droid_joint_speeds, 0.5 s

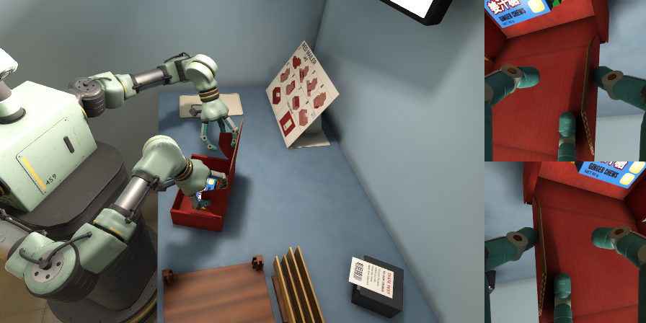R joints 96 11 -78 96 -125 92 146, 518 112 187, 27 41 -87, -11 91 39, 56, tips 0 -37 146, 31 18 146, -32 14 146. L joints 74 66 -48 121 -127 109 127, 477 301 187, 41 -26 -87, -27 88 -39, 56, tips 0 36 146, 31 -18 146, -32 -16 147. Torso joints 286. Base. Camera 750 -346 870, -20 64 -74, 93 36 5

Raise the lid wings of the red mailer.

[-0.01, -0.02, 0.01, 0.00, -0.02, 0.01, 0.06, 0.60, 0.000, 0.003, 0.001, 0.000, 0.000, 0.000, -0.003, 0.004, 0.002, 0.00, -0.02, 0.00, 0.01, -0.02, 0.01, 0.07, 0.61, 0.000, 0.000, 0.000, 0.000, 0.000, 0.000, 0.001, -0.005, 0.000, 0.000, 0.000, 0.000, 0.000]
